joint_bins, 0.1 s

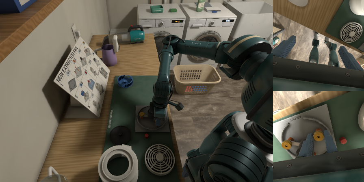R joints 78 52 -91 116 -101 83 -95, 398 -199 54, 0 1 -100, 35 94 1, 29. L joints 115 41 -100 100 -70 94 -122, 449 172 261, 0 0 -100, 0 -100 0, 110. Torso joints 465. Base. Camera 605 225 709, -17 -69 -70, -97 25 -2

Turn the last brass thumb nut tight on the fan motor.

129 128 127 128 129 127 81 66 128 128 128 128 128 128 128 255 128 128 128 128
